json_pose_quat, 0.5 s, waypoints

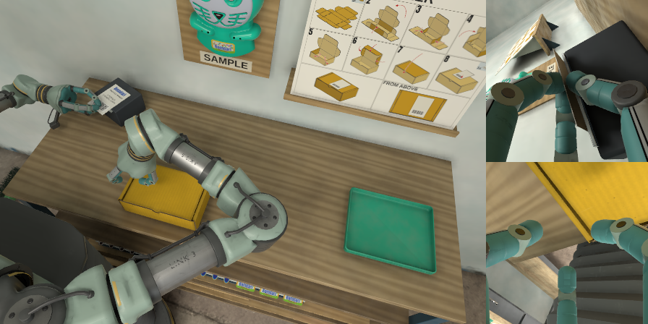R 404 -87 139, -1 41 -91, -88 -43 -18, 47, tips 0 -32 147, 27 16 147, -27 16 146. L 605 177 77, 14 -99 -5, -1 5 -100, 0, tips 0 8 146, 6 -5 146, -6 -5 146. Base. Camera 85 -484 884, 52 16 -84, 36 -93 4
{"right": {"position": [0.404, -0.087, 0.139], "rotation": [0.176, -0.839, 0.504, 0.110], "gripper": 0.047, "thumb": [0.000, -0.032, 0.147], "index": [0.027, 0.016, 0.147], "middle": [-0.027, 0.016, 0.146]}, "left": {"position": [0.605, 0.177, 0.077], "rotation": [0.046, -0.051, 0.724, -0.687], "gripper": 0.000, "thumb": [0.000, 0.008, 0.146], "index": [0.006, -0.005, 0.146], "middle": [-0.006, -0.005, 0.146]}, "base": [0.000, 0.000, 0.000]}

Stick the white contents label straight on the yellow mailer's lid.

{"right": {"middle": [-0.028, 0.016, 0.147]}, "left": {"position": [0.610, 0.175, 0.104], "rotation": [-0.047, -0.137, 0.754, -0.641], "thumb": [0.000, -0.004, 0.140], "index": [-0.007, 0.004, 0.138], "middle": [0.006, 0.004, 0.138]}}
